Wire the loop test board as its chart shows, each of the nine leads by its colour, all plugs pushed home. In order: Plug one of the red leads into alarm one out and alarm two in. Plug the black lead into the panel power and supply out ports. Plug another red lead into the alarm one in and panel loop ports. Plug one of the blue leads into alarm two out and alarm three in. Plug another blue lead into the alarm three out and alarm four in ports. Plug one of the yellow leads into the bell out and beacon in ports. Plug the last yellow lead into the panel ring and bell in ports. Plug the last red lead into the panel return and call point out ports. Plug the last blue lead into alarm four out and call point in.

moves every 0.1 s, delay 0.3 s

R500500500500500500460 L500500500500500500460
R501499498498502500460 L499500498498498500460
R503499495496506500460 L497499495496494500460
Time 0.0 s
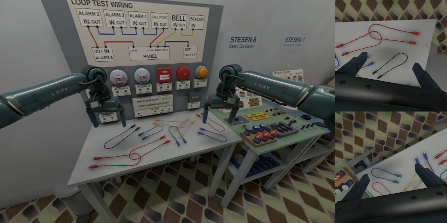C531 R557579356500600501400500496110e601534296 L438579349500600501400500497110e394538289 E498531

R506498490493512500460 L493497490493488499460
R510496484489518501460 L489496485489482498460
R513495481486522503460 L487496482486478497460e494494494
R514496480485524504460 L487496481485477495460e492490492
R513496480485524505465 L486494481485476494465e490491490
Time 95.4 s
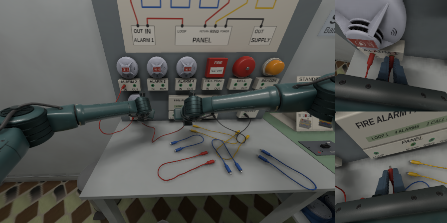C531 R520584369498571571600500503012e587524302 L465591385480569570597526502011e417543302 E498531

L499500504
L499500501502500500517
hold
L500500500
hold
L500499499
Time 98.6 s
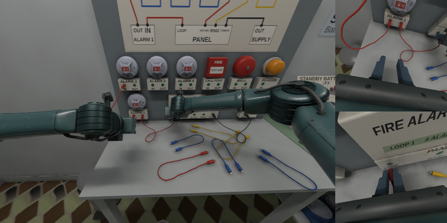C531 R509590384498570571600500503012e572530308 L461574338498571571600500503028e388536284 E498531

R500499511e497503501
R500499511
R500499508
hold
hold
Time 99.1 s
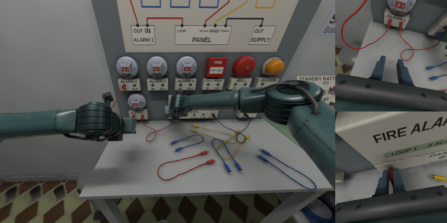C531 R509590387498571570600500503012e570530308 L461574338498570571600501503028e388536284 E498531

R500499504
R500500501502500500516
hold
hold
hold
R500500499
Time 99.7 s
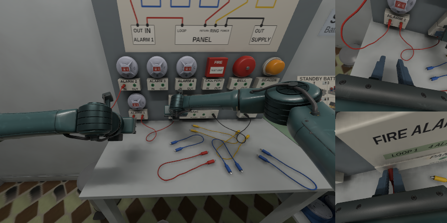C531 R509590387498571571600500503014e570531308 L461574338498571571600501503028e388536284 E498531

R500496495 L504502503
R500491491 L509504506
R501486485500499500500 L514506509
R502483479500496500500 L517507511500500499500
R503486478500490500500 L515507509
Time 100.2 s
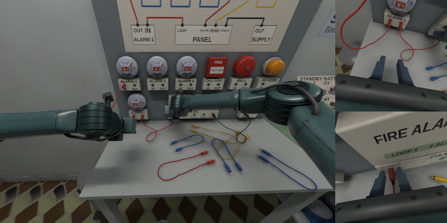C531 R509590387498570571600500503028e571530308 L461575338498571571600500503028e389537284 E498531

R504492479499484500500 L511505506
R505498481499479500500 L506502504
R506503483500474500500e534500486
R506505484500472500500e532501485
R506504483500472500500e530501484
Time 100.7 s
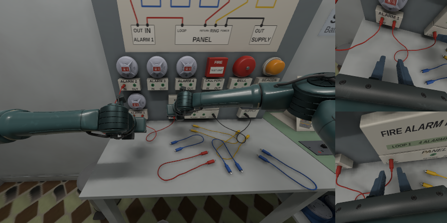C531 R511583376488570570598500517028e582525304 L469578343498571571600500503028e395538290 E498531

R507504483499472500500 Le501497500
R507505484500473500500
R506504485500475501500e521519490
R506504485500475501500e521531491
R507504484500473500500e516533493
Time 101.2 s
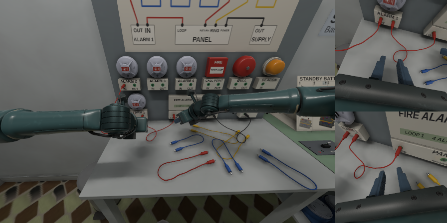C531 R514585366455571554577500564028e598525296 L469578343498571571600500503028e396538291 E498531

R507505483500472500500
R506505482500471500500
R507505482501472500500 L500500500
R507505482501472500500
R508505482500471500500
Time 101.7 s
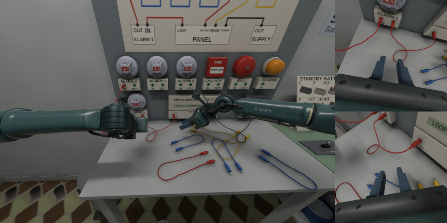C531 R518587358434571526538500593028e607539292 L469578343499571571600500502028e396538291 E498531

R507504482500472500500
R507504483500474500500
R506504486500478500500
R504504491500485500500
R503501495500492500500
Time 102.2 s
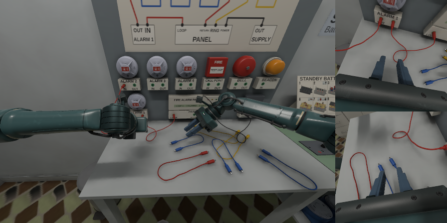C532 R522589348430571490485500599028e605547293 L469578343499571571600500503028e396538291 E498531

R501500498
hold
hold
R499501500
R496504498500499500500
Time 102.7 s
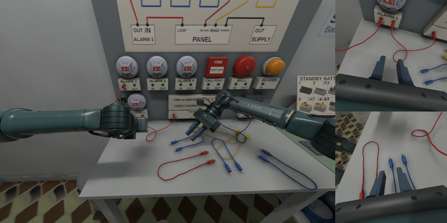C531 R524591343434570473461500592028e602549296 L469578343499571571600500503028e396538291 E498531

R492508496
R486513493500498500500e495502503
R481517491
R480518491500498499500
R482518491500498499500
R487515494
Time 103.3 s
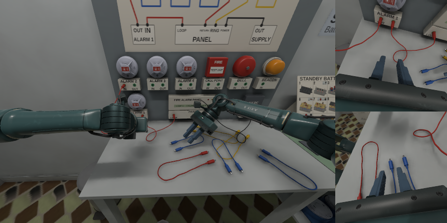C531 R520594342435570472460500592028e600550297 L469578343498571571600500503028e396538291 E498531

R493513497
R497509498
R499505499
R500502500
hold
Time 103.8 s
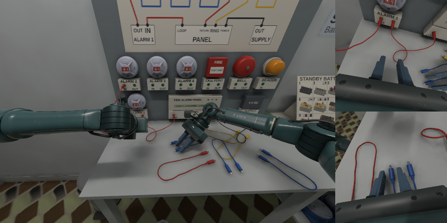C531 R512603338436571470458500591028e596553299 L469578343499571571600500503028e396538291 E498531

hold
R500502500500500500473
hold
hold
hold
hold
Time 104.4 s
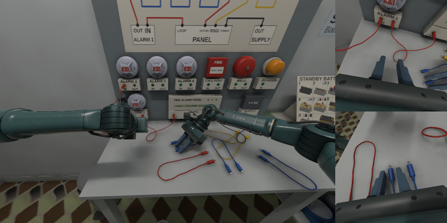C531 R512604338436571471458499591021e596554299 L469578343499571571600500503028e396538291 E498531

hold
R500499499 L503501500499498500500
R500494499 L507502501496495500500
R502486496500501500500 L514503502493491500500
R507480489500503500500 L523504501490486499500
R514480479500507500500 L530505501487482497500
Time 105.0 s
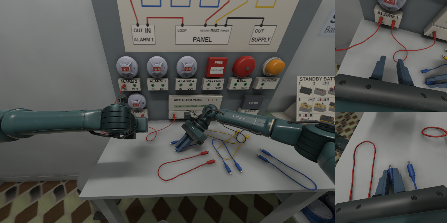C531 R512604338436571470458500591011e596554299 L470578343498571570600499504028e397538291 E498531

R521484468500511500500 L532506501485480496500
R525488461500513500500 L533507501485479495500
R527489457499514501500e544488453 L534507500486479494500e545501512
R527490457499514501500 L533507500487479493500e541493507
R526490458500514500500 L533507500487479491500e539495505
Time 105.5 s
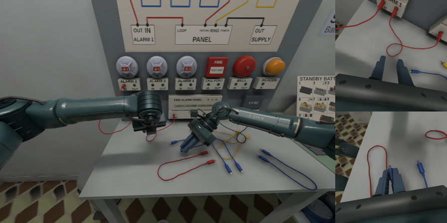C532 R517595329434571478467500595011e609549290 L482581344484585551595499531028e417538302 E498531

R522492465499511500500 L533507501488479490500e534506503
R515495476499508500500 L533507501489479489500
R509498486 L533508500490480489500
R503499495500501500500 L530507500492481489500
R500499499 L525506500493484490500
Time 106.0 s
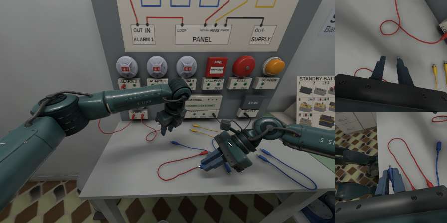C531 R531590307429571496493499600011e629544263 L501585344483597519574500567028e440538307 E498531

R500500500 L518504500496489492500
L510502500498494495500
hold
hold
L500500501
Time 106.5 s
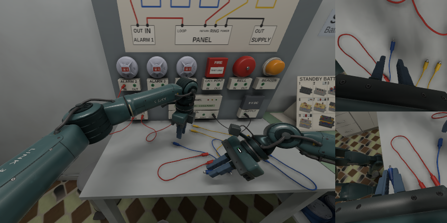C532 R534590303429571498497500600011e631544257 L516588344498600500549500587028e452543306 E498531

hold
hold
L497506501
L493514502500499500500
L489522504
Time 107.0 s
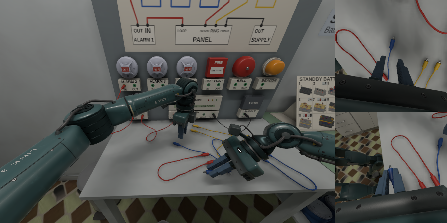C531 R534590303429571498497500600011e631544257 L517589344500600500548500588028e453544306 E498531

L487527505
L489527505
L491525503501502500500
L495517502501508501500
L499509501501515502486
